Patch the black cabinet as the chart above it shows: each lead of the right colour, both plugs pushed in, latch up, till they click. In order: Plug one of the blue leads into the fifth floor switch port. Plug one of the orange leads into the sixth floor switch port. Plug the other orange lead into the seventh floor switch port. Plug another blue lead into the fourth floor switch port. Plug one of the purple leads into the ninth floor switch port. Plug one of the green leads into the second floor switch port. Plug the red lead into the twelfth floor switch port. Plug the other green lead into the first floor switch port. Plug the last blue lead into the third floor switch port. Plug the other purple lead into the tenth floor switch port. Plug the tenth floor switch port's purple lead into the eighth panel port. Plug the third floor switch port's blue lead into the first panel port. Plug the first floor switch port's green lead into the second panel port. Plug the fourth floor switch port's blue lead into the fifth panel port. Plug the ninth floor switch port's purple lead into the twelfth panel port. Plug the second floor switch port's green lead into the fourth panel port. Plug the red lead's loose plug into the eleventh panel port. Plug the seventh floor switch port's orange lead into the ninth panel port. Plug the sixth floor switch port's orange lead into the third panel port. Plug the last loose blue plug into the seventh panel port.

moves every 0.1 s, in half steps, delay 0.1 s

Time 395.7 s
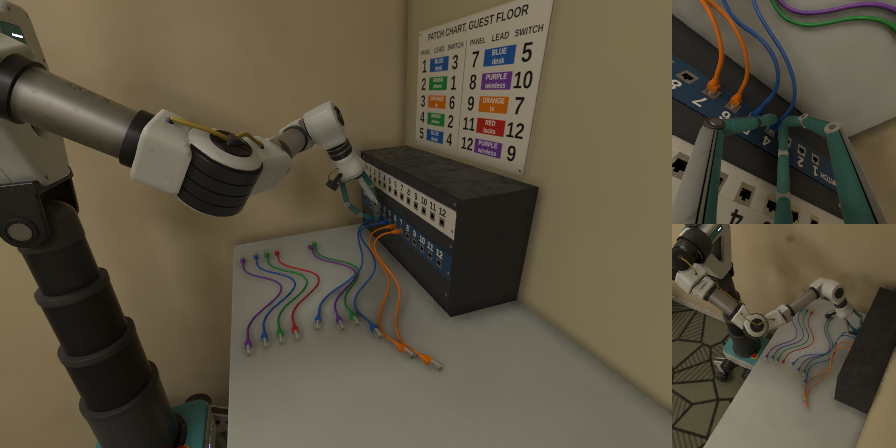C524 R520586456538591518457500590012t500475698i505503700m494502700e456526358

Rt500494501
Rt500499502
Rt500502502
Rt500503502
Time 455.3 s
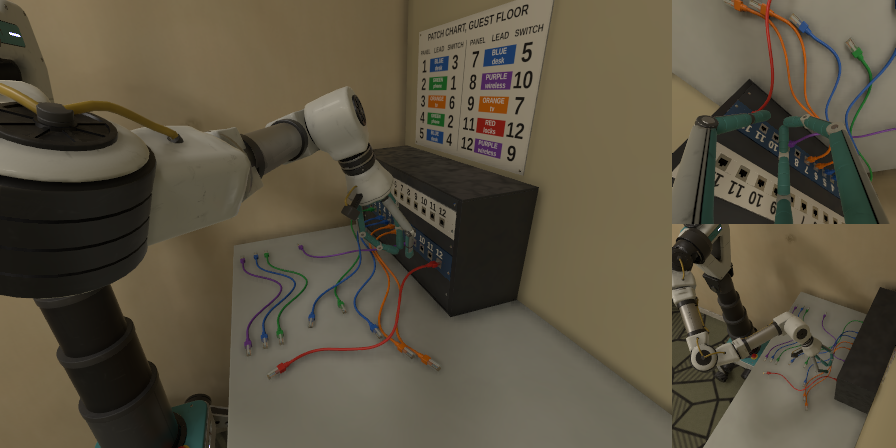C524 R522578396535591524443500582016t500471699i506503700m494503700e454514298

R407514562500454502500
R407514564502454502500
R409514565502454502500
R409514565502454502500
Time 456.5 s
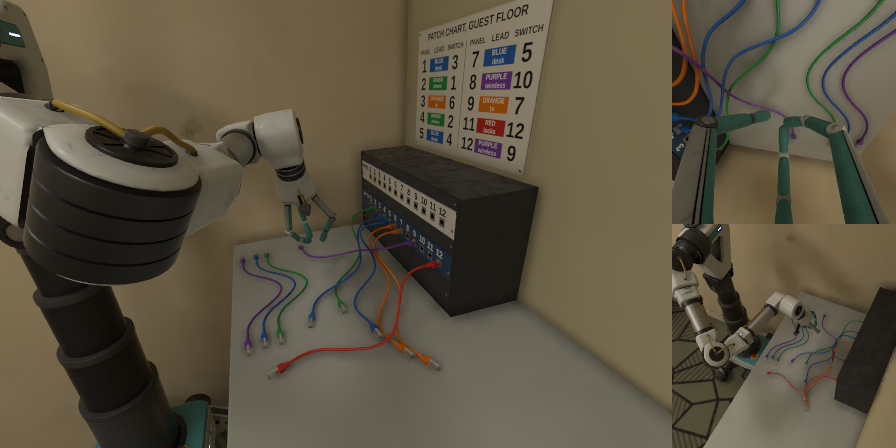C524 R476586428505591541401498517016t500471699i506503700m494503700e457519309

R411514567500454502500
R411514567500454502500
R410514569500454502500
R410512569500454502500
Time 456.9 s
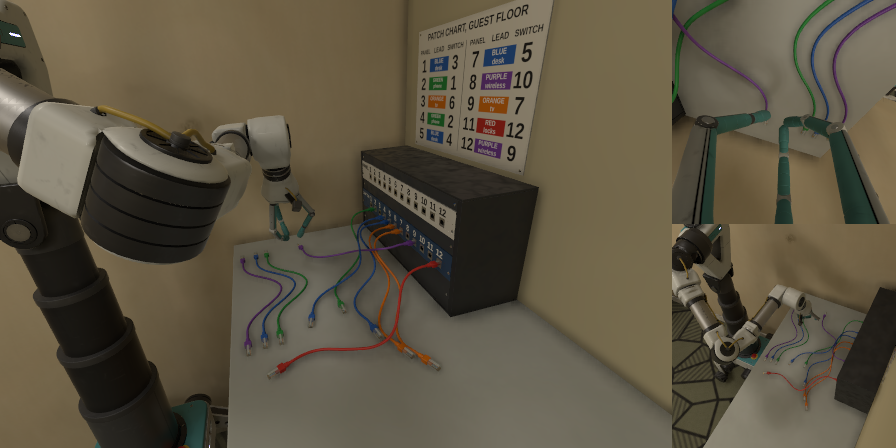C524 R460589439493591540401496490016t500471699i506503700m494503700e459520319

R408512569500454502500
R413512567500456500500
R424512557500462500500
R442508545500470500500
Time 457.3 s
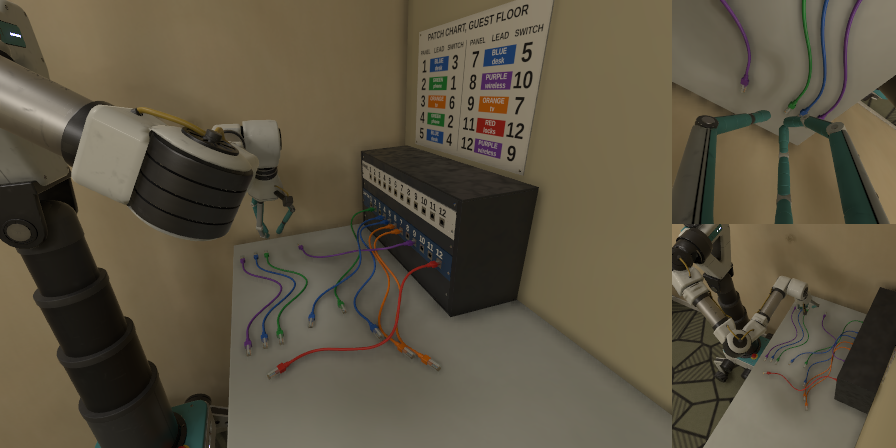C524 R442592452480591536408496461016t500471699i506503700m494503700e460522336

R464504526
R482500512500492500500
hold
hold
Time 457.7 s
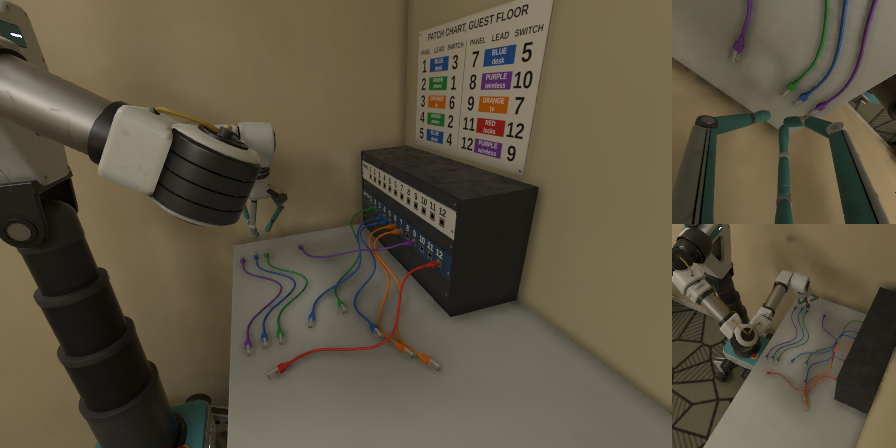C524 R436593456476591534413495451016t500471699i506503700m494503700e460522340

hold
R503512492
R510528483
R514546474498500502500
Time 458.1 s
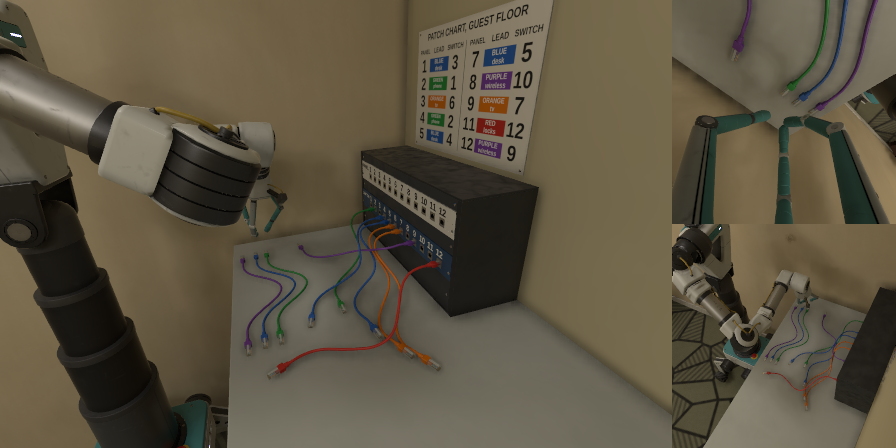C524 R437594455476591534413495451016t500471699i506503700m494503700e460523339

R516552472
R511550477
R506542487
R501528494
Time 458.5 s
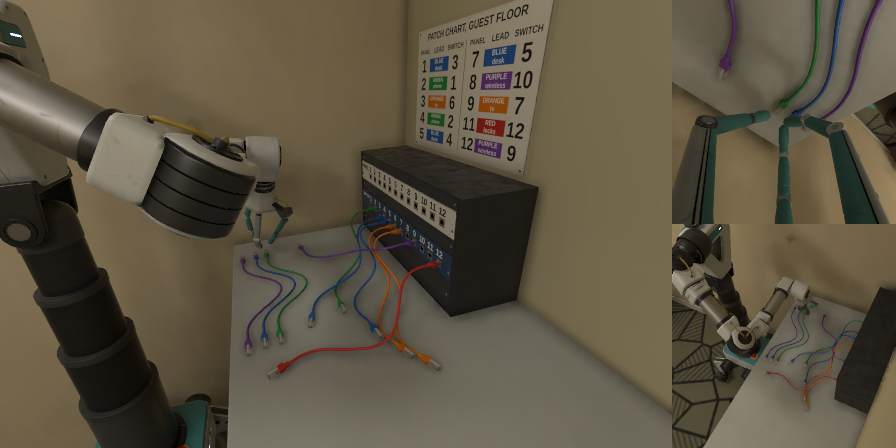C524 R439601451475591533413494451016t500471699i506503700m494503700e459525336

R500514498
hold
hold
hold
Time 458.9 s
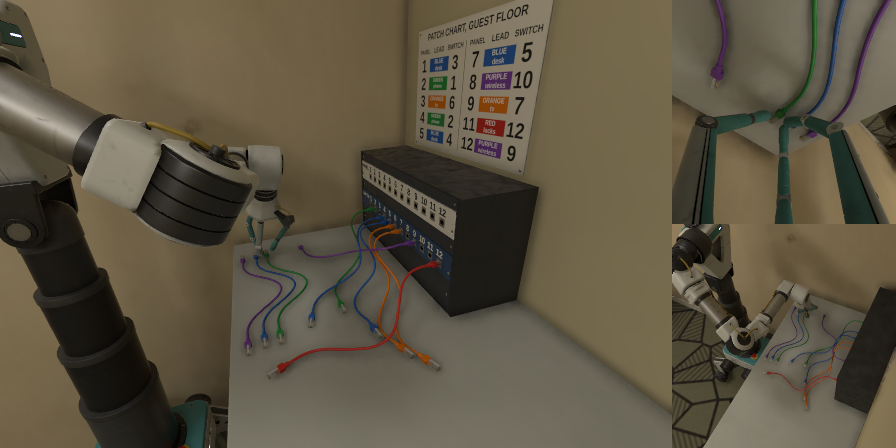C524 R440605450476591533413494451016t500471699i506503700m494503700e458526336

R496506501500498500500
R496512501
R496518501
R496516501498500498500
R498510502
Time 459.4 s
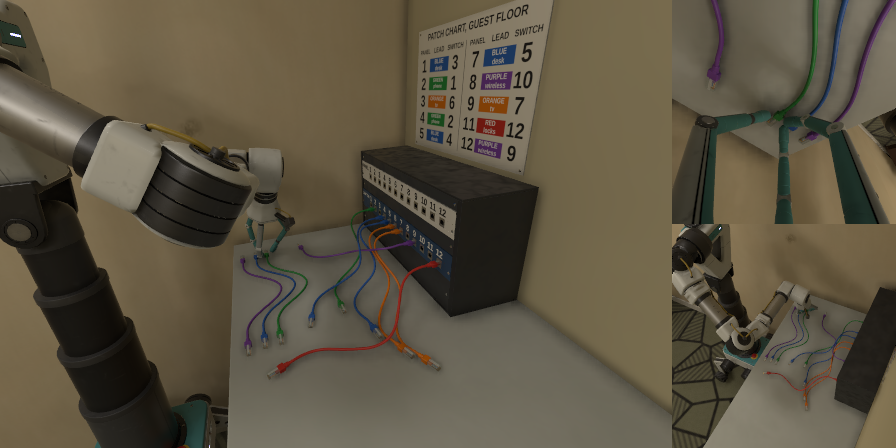C524 R439607450475591533413494450016t500471699i506503700m494503700e457527336

R498504502
Ri501501500
Rt500500501
Ri502501500
Ri502501500
Rt500505500i496498500m504498500
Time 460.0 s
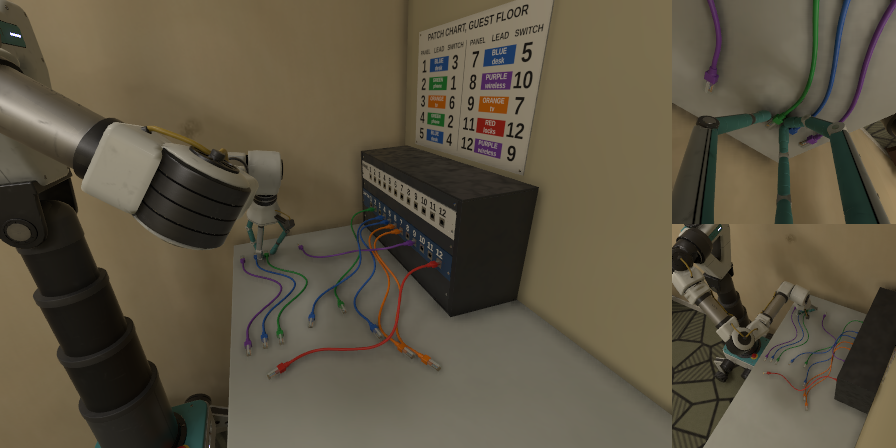C524 R440608450476592532413495451016t500472700i506504699m494503700e457527336

Ri496498500
Rt500506500
Rt500505500
Rt500505500
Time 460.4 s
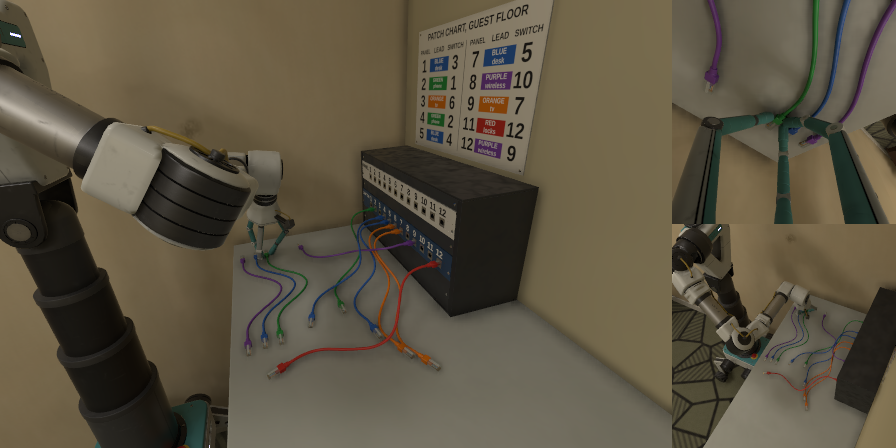C524 R440608450476592532413495451010t500477700i505503700m494502700e457527336

Rt500504499i494497498m507497497
Rt500509497i488493494m514493494
Rt500514495i481489491m520489490
Rm520490490
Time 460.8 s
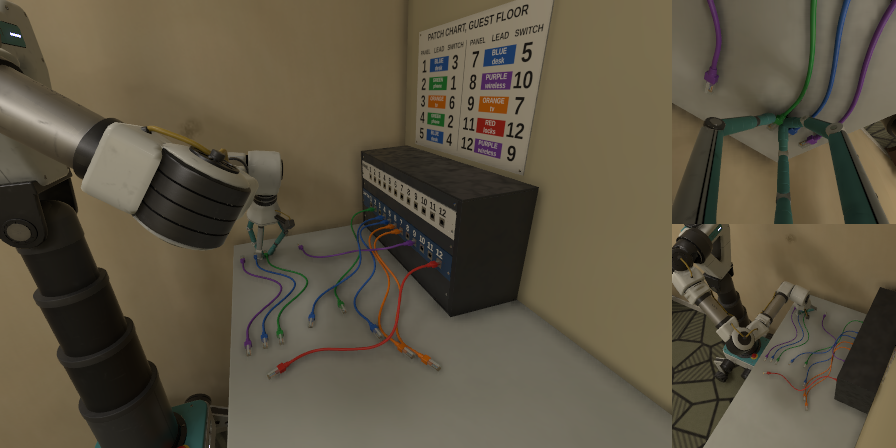C524 R440608450476592532413495451007t500480699i504502699m496501700e457527336

Rt500508498i487492494m514493494
Rt500508498i486492494m515493494
Rt500510497i484491493m517492493
Rt500513496i481489491m520490491
R498494502
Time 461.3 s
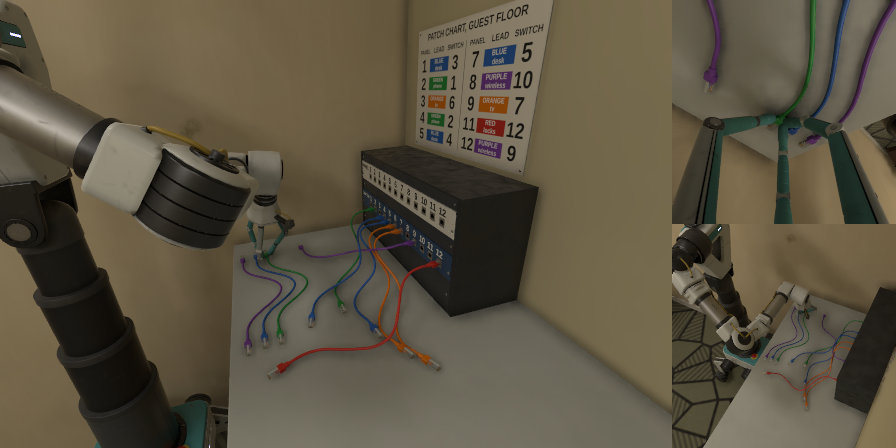C524 R439608450476592532413495451007t500480699i504502699m496501700e457527337

R498486502t500510497i484491493m517492492
R500466502t500508498i487493494m514494494
R505448505502506500500
R519446511504518503500
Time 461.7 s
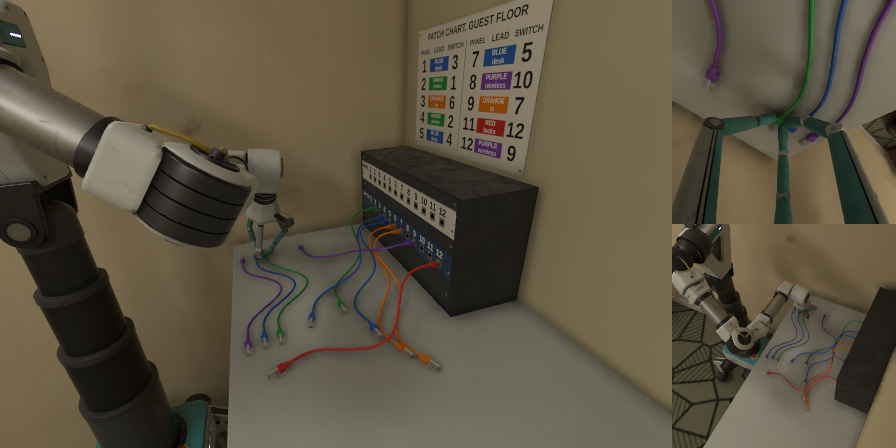C524 R440605450476592532413495451007t500480699i504502700m496501700e458526336

R534454519507530505500
R546462522509540505500
R551466527509544505500
R553470527509546505500
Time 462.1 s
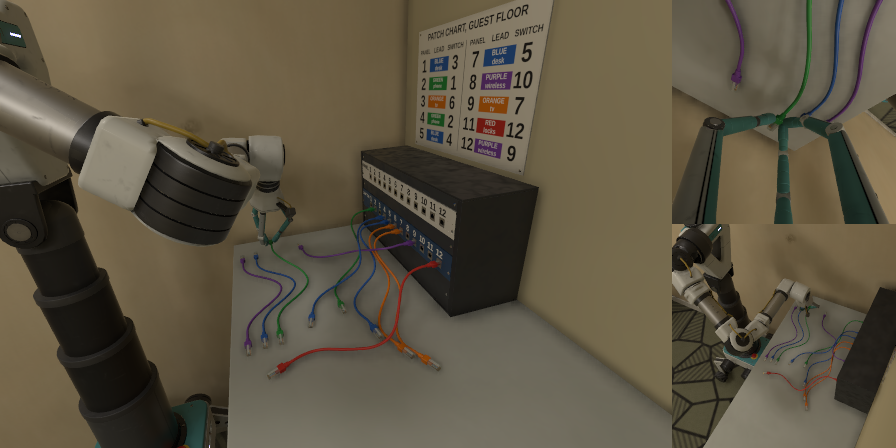C524 R445598453479590539407494464007t500480699i504502700m496501700e458525334

R557472528510546503500
R561472528510548501500
R563474528510548499500
R565474529510548497500
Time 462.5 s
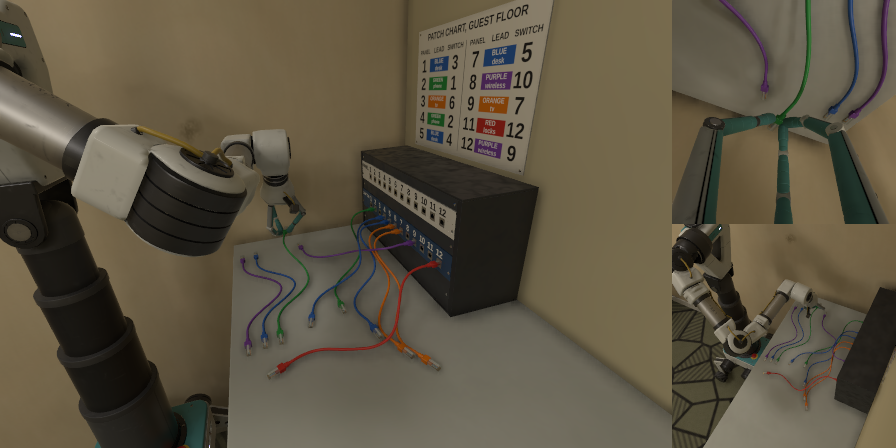C524 R457592459490587549400493493007t500480699i504502700m496501700e456528333

R567476529508546497500
R569474531509546495500
R567476531509546495500
R569474531509548495500
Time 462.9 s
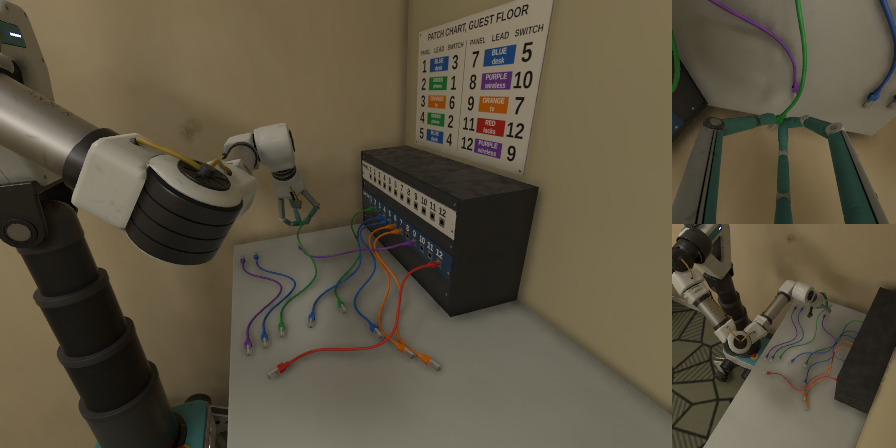C524 R468589464504584553402494517007t500480699i504502700m496501700e455530334

R569474529509548495500
R569472531507548493500
R571470531507548493500
R574462534507548493500
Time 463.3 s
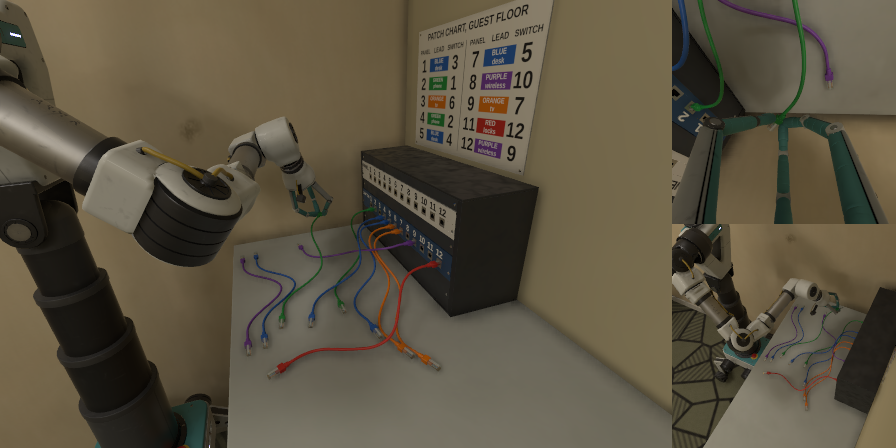C524 R483584469523581554411495546007t500480699i504502700m496501700e452534342

R578452534507546493500
R582446537505546491500
R582448537505544491500
R570480533503536490500
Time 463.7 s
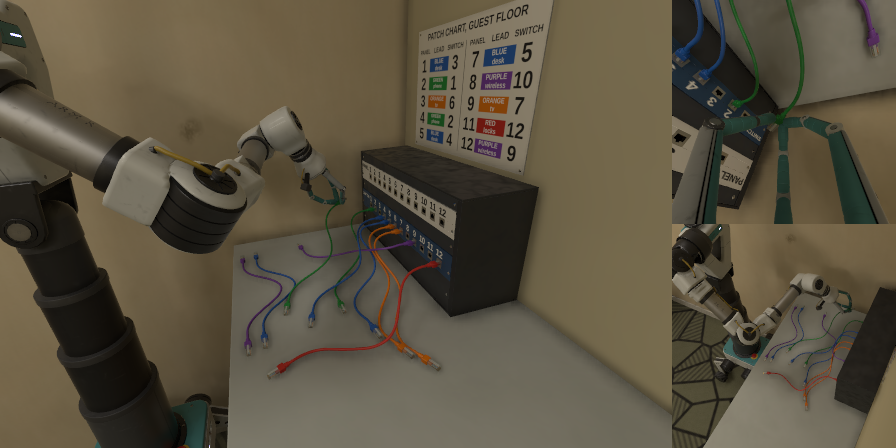C524 R496577474538578549425495566007t500480699i504502700m496501700e451534350

R557514526503526490500
R538544517503514490500
R523556511503506490500
R511558508501502492500
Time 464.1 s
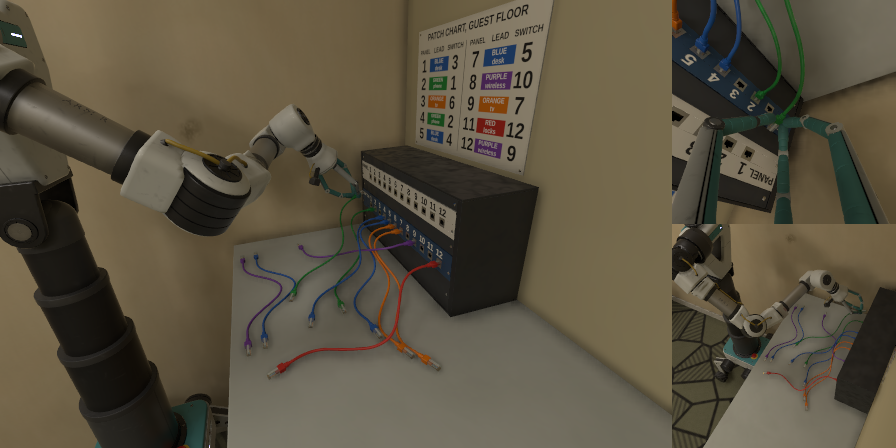C524 R508577479550575543437497578007t500480699i504502700m496501700e450534360

R507552505
R503534504501500496500
hold
hold
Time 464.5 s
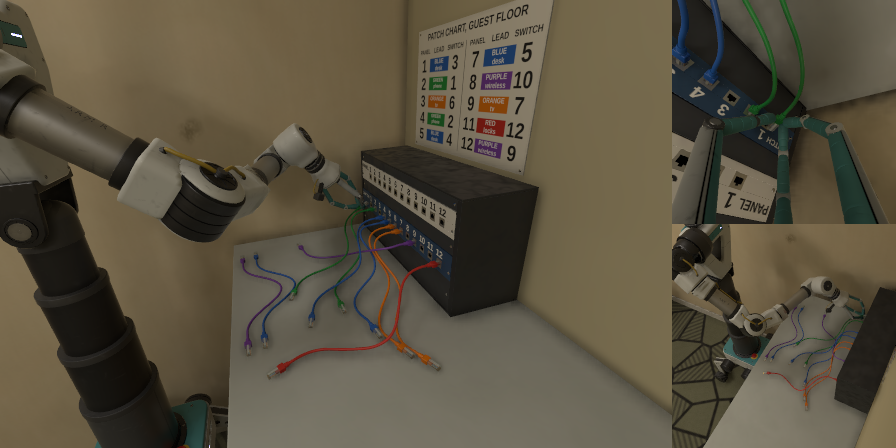C524 R510586480553573543438499578007t500480699i504502700m496501700e447537361

R498498500
hold
hold
hold
R504498503501506506500
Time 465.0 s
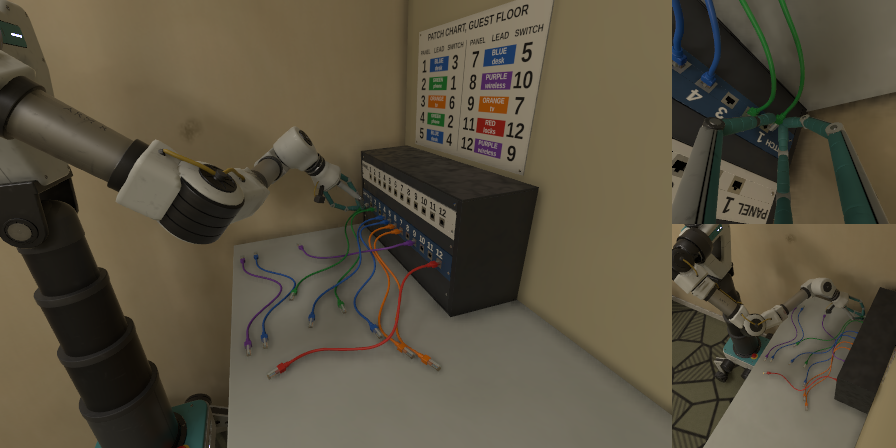C524 R510587480553573543438499578007t500480699i504502700m496501700e447537361

R509498505505510511500
R511498506
R510500503
R506502497
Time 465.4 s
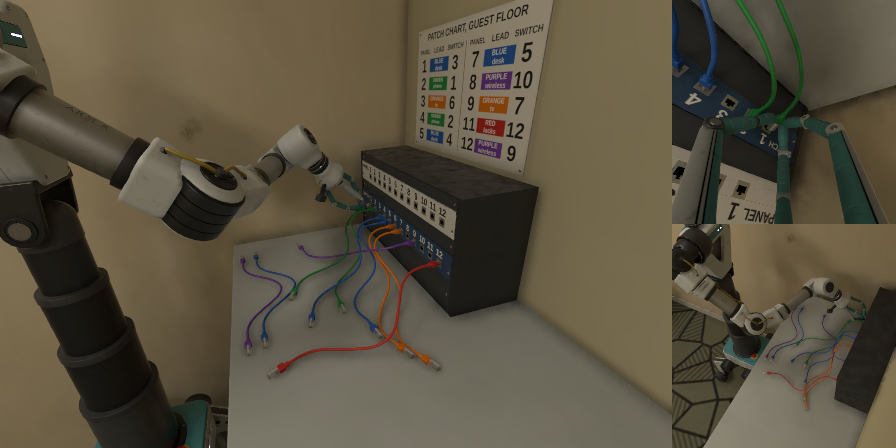C524 R512587480552574542441495581007t500480699i504502700m496501700e446536363

R505506495
R503506494m514493494
hold
Rt500509497i485492493m515492493
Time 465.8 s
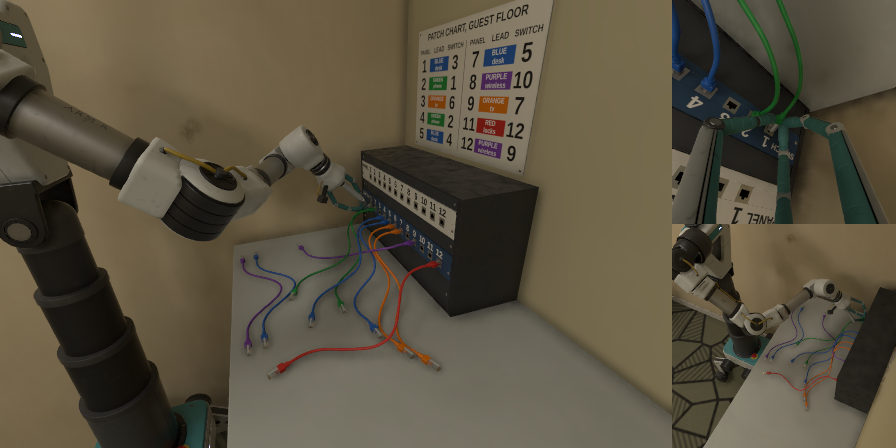C524 R513588479552574542441495581007t500480699i505502700m496501700e447536362

Rt500510497i483491492m516491492
Rt500511496i481490491m518490491
Rt500511497i481489491m519489491
R500498500497504506500
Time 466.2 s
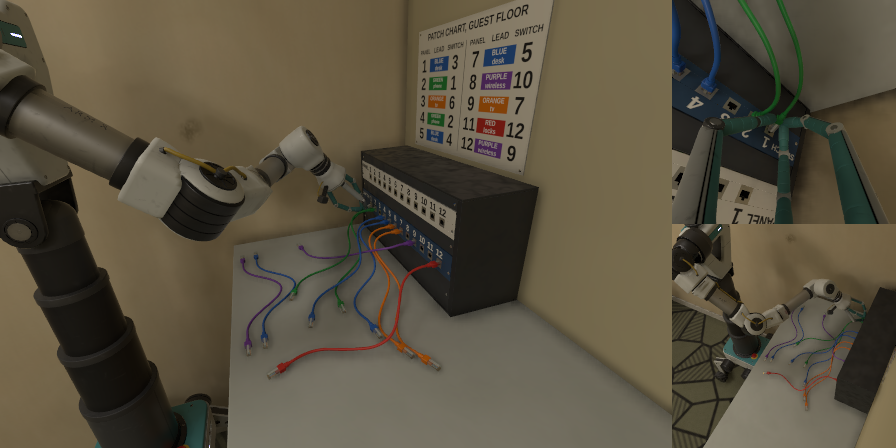C524 R513588479552574542441495581006t500481698i504503700m497502699e447536362

R501494504494508513500t500511497
R503492506491512521500
R505490509490512527500
R505488511490514529500t500509497i483491492m516491492
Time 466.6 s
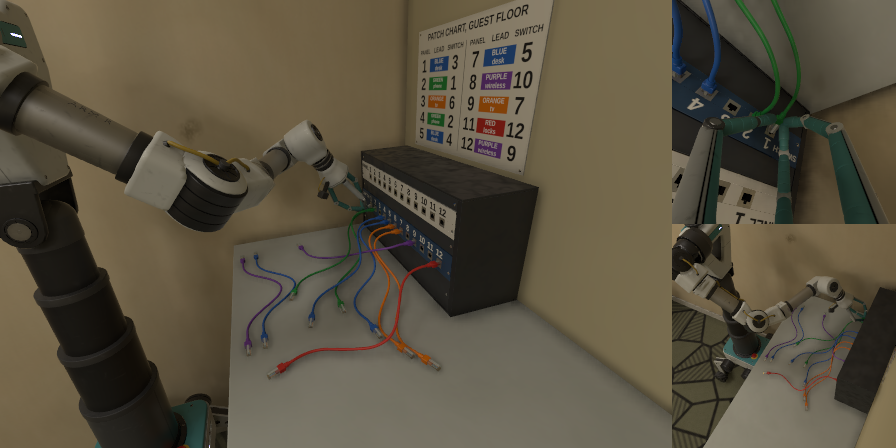C524 R513588480546581536447493584006t500481698i505502700m497502699e448533368

R507484511490518531500t500507498i485492493m513493494
R506484513490522527500t500509498i483491493m514492493
R504484515495524522500t500511497i481491491m516491492
R502486514496520512500t500512496i479490490m517490491
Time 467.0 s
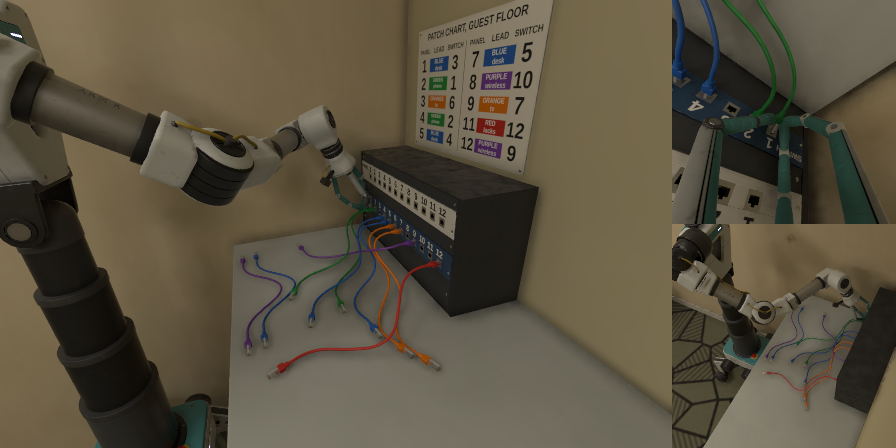C524 R514586480536589527458489590006t500480698i506501700m498501699e448526378

R502488512499514504500
R505492511498510498500m517490492
R505494509501508496500
R505496509501508494500
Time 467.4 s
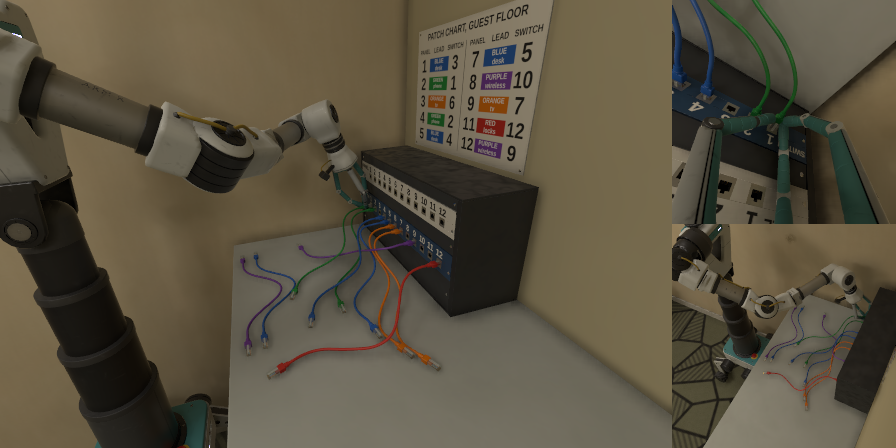C524 R514585481536590524465489593006t500480698i506501700m498500698e448524382

R505496507501506492500
R505496507501504494500
hold
hold
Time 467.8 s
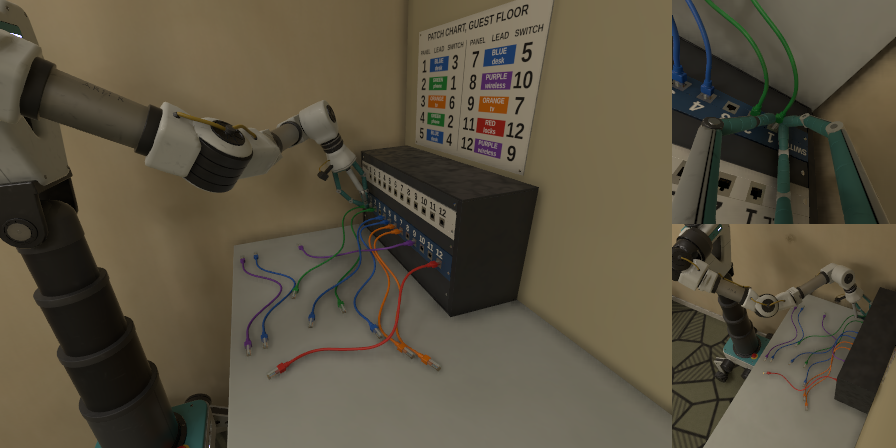C524 R515585482539589523468490594006t500480698i506501700m498500699e447524383

hold
hold
Rt500495500i500502500m496503501
R501496504500500498500t500495499
Rt500495499
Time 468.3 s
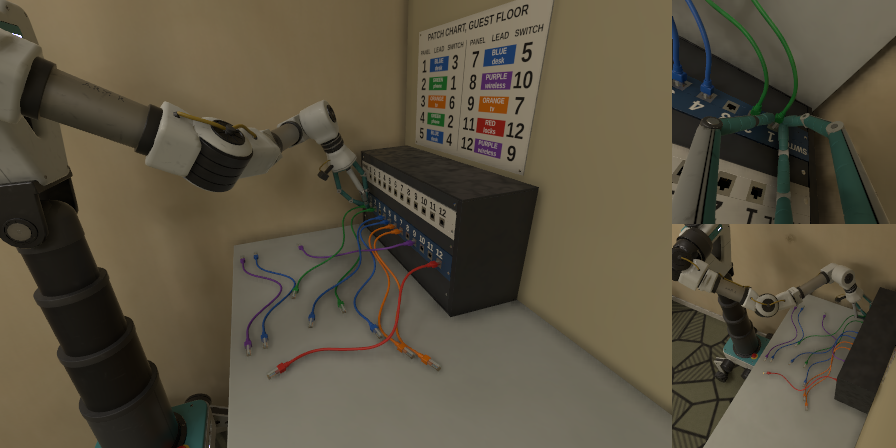C524 R515585482539589523468490594011t500476698i507502700m497501699e447524383

Rt500495500m495503501
Rt500498501m493504502
Rm492504502
Rm491504502
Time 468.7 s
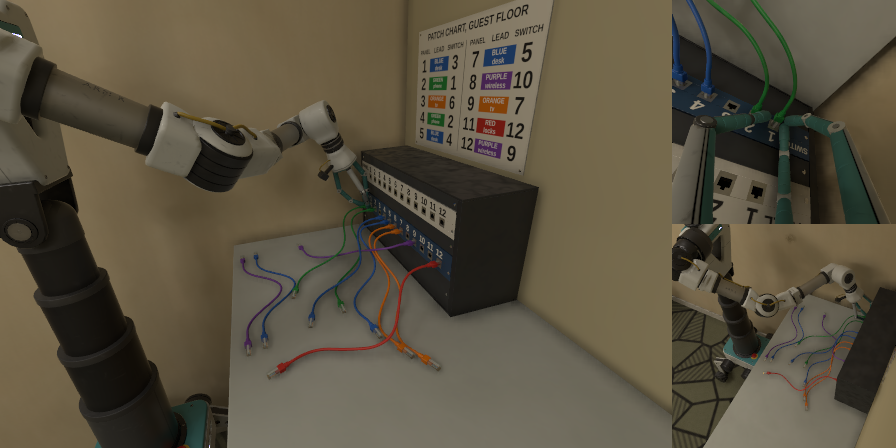C524 R515585482539589523469490594014t500472698i507503700m496503699e447524383

Rm491504503
Rm491504503
hold
Rm491503502
Rm491502502
hold
Rm491501502
R496498501498498500500t500502502i495498500m503498500
R488500498492492499500
R478504495486486498500t500504501
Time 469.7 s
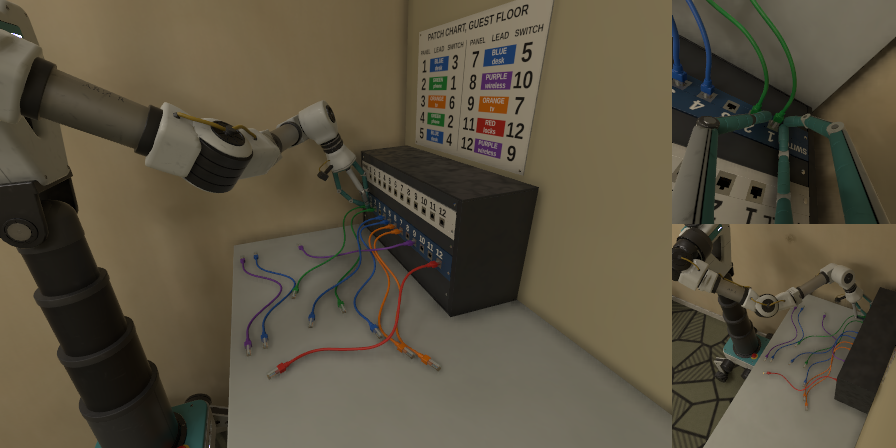C524 R515585482539589522467491594012t500474700i505502701m495502700e447524383

R471506490482480500500t500506500i497499499
R471504490484482498500t500506500e508494499
Rt500502499i496498498
Rt500515495i479489490m521489490
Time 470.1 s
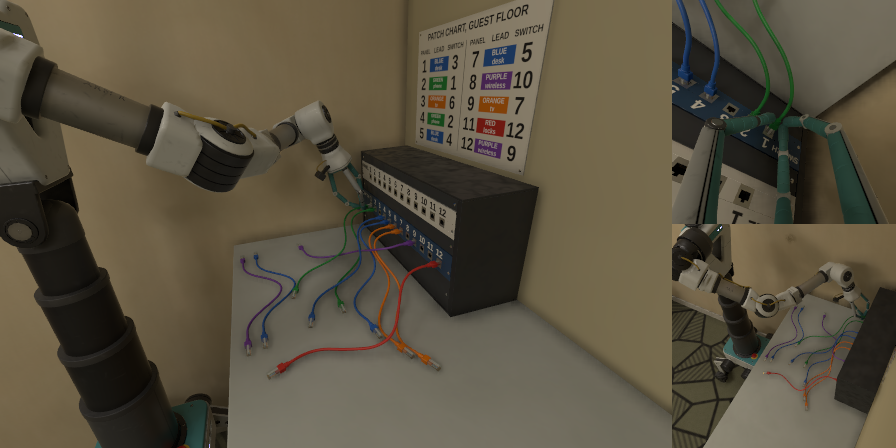C524 R511586480538591518458500591008t500480700i505502701m495501701e448524382

Rt500527489i464481479m536481479
Rt500536483i451474465m549474465
R496498499t500535483i451475466m549474465
R496498499500500500500i451476466
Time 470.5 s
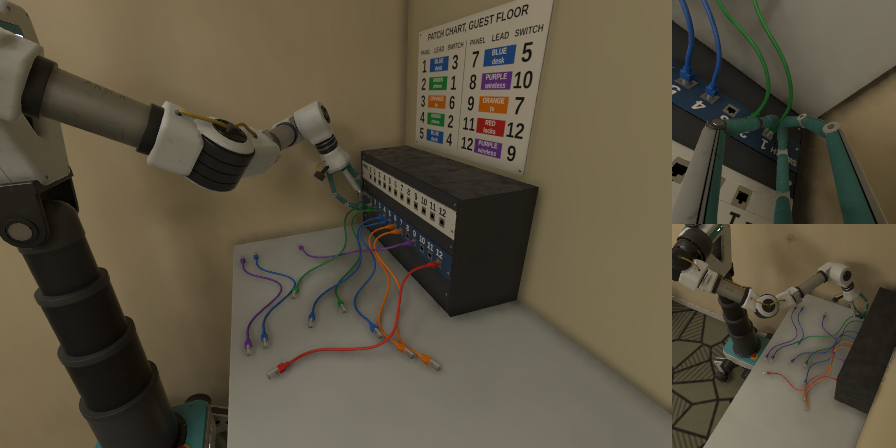C524 R511586480538591518458500591002t500485697i503498699m497499699e448524382

R498498500
Rt500532486i454478470m546476469
Rt500524490i462482478m537481477
R500496502i463483479m537481478
R501494504
R505494505
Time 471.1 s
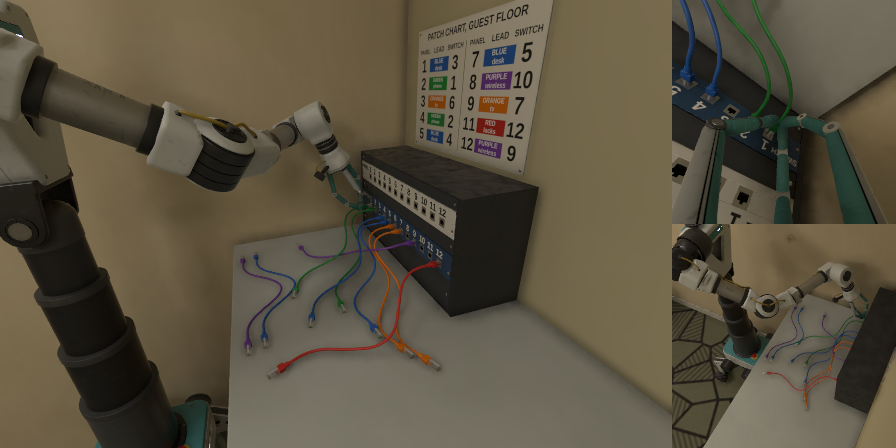C524 R511586480538591518458500591003t500485698i503498699m497499699e448524382

R509494505t500526489i461481476m539480475
R513496506t500530487i456479472m543477471
R517494506t500534485i453477468m547475467
R519494507t500536484i451476466m549474465
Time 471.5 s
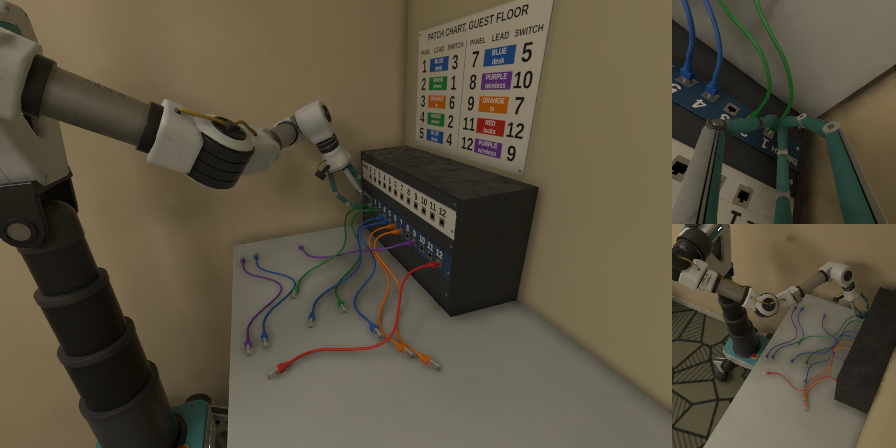C524 R512586480538591518458500591002t500485697i503498699m497499699e448523383

R522494505
R520494505
R522494505
R524494505
